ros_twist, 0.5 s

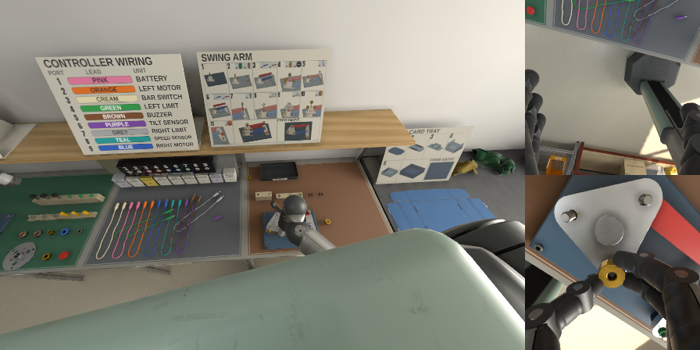R 323 -164 885, 0 1 -100, 58 -82 0, 15, tips 0 -17 144, 23 9 146, 0 16 146, -23 78 145. L 361 429 1403, 0 0 -100, 0 -100 0, 126, tips 0 76 145, 23 -74 147, 0 -74 147, -23 -74 147. Base. Head -13 56. Camera 122 -14 1639, 54 -13 -83, -22 -97 0

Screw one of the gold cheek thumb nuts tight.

right_twist: {linear: {x: -0.001, y: 0.016, z: 0.000}, angular: {x: 0.00, y: 0.02, z: -2.13}}
right_gripper: {position: 0.001}
right_thumb: {thumb_x: 0.000, thumb_y: 0.000, thumb_z: 0.000}
right_index: {index_x: 0.000, index_y: 0.000, index_z: 0.000}
right_middle: {middle_x: 0.000, middle_y: 0.000, middle_z: 0.000}
right_ring: {ring_x: 0.000, ring_y: 0.000, ring_z: 0.000}
left_twist: {linear: {x: 0.000, y: 0.000, z: 0.000}, angular: {x: 0.00, y: 0.00, z: 0.00}}
left_gripper: {position: 0.126}
left_thumb: {thumb_x: 0.000, thumb_y: 0.000, thumb_z: 0.000}
left_index: {index_x: 0.000, index_y: 0.000, index_z: 0.000}
left_middle: {middle_x: 0.000, middle_y: 0.000, middle_z: 0.000}
left_ring: {ring_x: 0.000, ring_y: 0.000, ring_z: 0.000}
cmd_vel: {linear: {x: 0.000, y: 0.000}, angular: {z: 0.000}}
head: {pan: 0.00, tilt: 0.00}
